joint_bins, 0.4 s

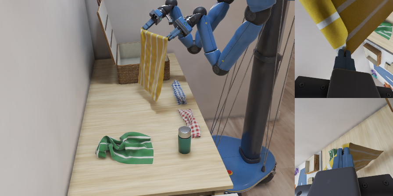R joints 10 23 136 31 -102 33, 576 -189 433, 78 37 -50, -2 -79 -61, 3. L joints -52 21 135 -69 -107 -110, 465 43 439, 82 39 -41, -56 51 -65, 3. Torso joints 716. Base. Camera 682 1451 926, -5 -86 -52, -99 9 -6

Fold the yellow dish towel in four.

128 128 127 127 129 128 11 129 128 127 129 128 128 15 128 128 128 128
